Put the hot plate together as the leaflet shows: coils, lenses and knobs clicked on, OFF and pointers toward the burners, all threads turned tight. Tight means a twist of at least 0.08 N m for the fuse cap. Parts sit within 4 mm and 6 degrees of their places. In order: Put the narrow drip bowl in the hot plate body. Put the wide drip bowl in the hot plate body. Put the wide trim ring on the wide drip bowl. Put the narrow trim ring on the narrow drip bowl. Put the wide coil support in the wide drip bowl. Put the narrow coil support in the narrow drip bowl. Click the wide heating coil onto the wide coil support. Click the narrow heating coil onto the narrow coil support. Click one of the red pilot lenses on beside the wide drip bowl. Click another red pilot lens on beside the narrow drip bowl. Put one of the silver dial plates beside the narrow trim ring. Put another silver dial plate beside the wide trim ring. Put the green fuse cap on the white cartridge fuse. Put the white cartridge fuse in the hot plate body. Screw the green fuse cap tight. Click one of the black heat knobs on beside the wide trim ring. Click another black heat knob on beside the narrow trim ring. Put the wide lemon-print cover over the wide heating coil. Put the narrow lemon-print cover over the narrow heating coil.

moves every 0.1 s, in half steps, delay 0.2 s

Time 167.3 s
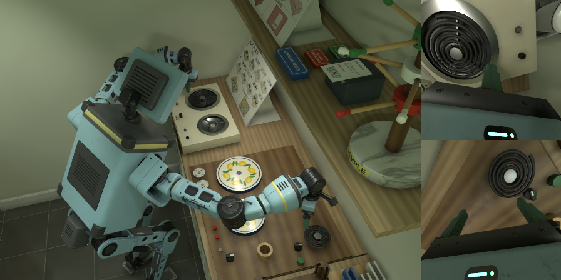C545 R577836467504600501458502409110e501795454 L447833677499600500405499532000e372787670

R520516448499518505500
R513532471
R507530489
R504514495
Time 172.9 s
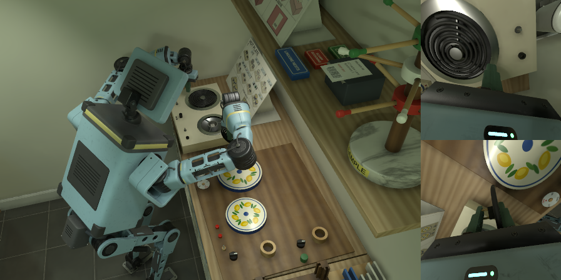C545 R500829587499600498449498414033e511776512 L447833677499600500405499532000e372786670

R432496605e461492607
R438498595
R448504580
R466518553
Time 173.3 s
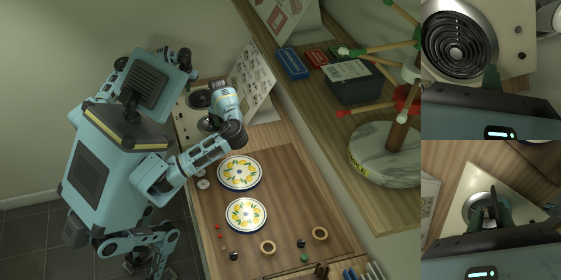C545 R486828609500600498449499414033e502774535 L447833677499600500405499532000e372786670

R481532527
R494526510
hold
hold
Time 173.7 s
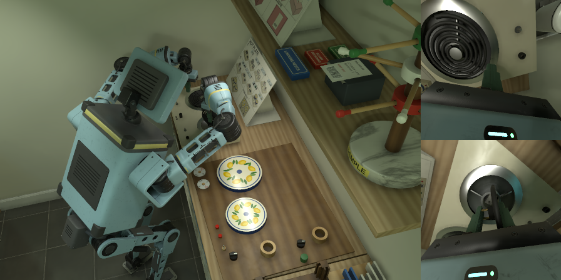C545 R482832617500600499449499414033e499777543 L447833677499600500405499532000e372786670

hold
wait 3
R502482499 L500464500500500500540
R502460499 L501432497499496498540
R500444500 L508428482495484487540
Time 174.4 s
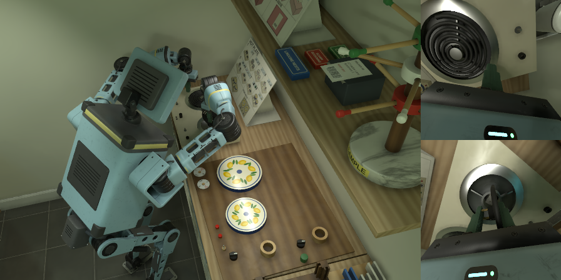C545 R482831617500600499449499414033e499776543 L447830678499600500405499531003e372785669

R500446504501500502500 L515446466489470474540
R500460516504510511500 L521464457486460464540
R499476526508520521500 L525474452484456461540
R500486535513528530500 L526478450483454459540e445506514
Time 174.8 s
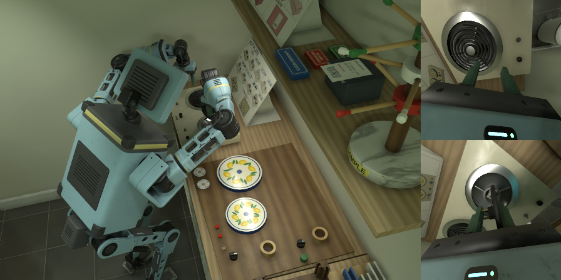C545 R482821619497600501446499416033e497772544 L450818671517599495402517512061e367782670

R501486544514532536500 L524476451483454459535
R501486548515534537500 L522474452483454459500
R500486551514534536500 L523474453483452459500
R503486552516536535500 L525474455482452457500
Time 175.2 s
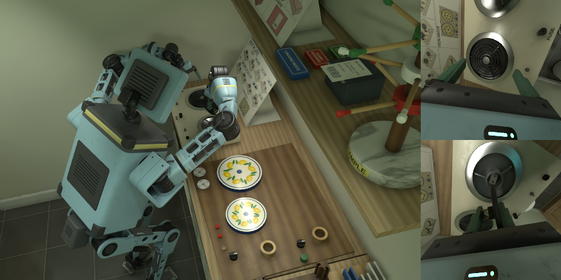C545 R482818628474596514430491429033e498777545 L455813661547588495414545476110e356784673

R503484552517536536500 L523474456482454457500
R505484551515534537500 L520474455483454459500
R503484552514534536500 L520474455483452459500
R503484547515532533500 L522474459483452459500
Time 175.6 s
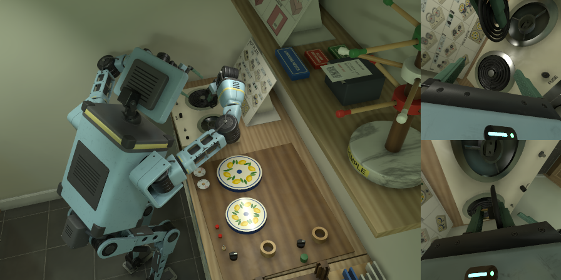C545 R482814639456583533418478448033e499783546 L460807651572569506445562444110e351785674

R505484539513528530500 L520476463483454459500
R506488529511520522500 L519478470484454461500
R502494520505512513500 L520482479485458463500
R501498509501506506500 L531492486489472474500
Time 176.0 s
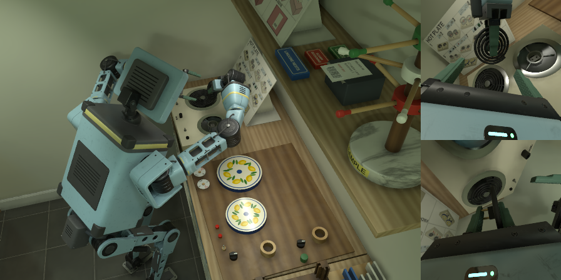C545 R483811648448569550415464462033e500788546 L464802643584547526487564424110e357787673

R499498503501502502500 L543504493495486487500
L548514506500494496500e542504489
L543518514
L528512511
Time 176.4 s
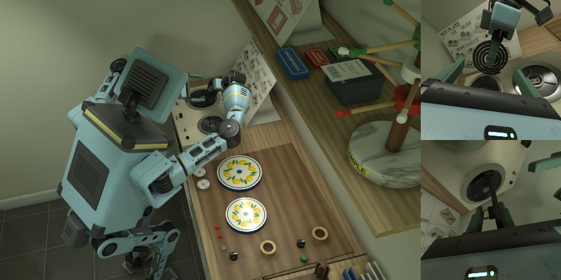C545 R483811649448567553415462464033e500789546 L473802641585538536506561421110e368790671

hold
hold
hold
hold
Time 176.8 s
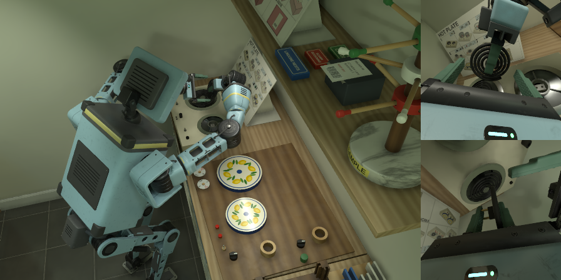C545 R483811649448567553415462464033e500789546 L476803643585538536506561421110e370791671

hold
L510506508498500501500
L520512514498500504500
L522514513
L518510510
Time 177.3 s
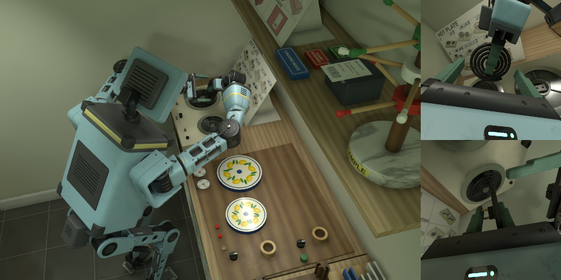C545 R483811649448567553415462464033e500789546 L478805644585539535505560420110e371791671

L514506508
L513506506
hold
hold
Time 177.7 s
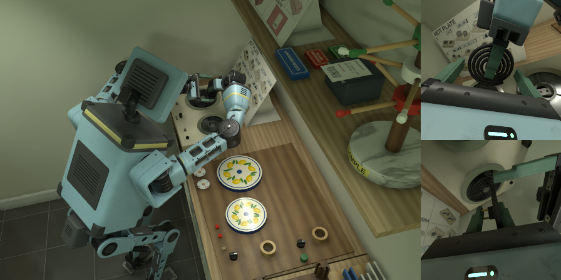C545 R484811649448568553414463464033e500789546 L481806646585540535505560420110e373792670

L504502502
hold
L504502502500498500460
L502502503500498500460
L502502503502498499460
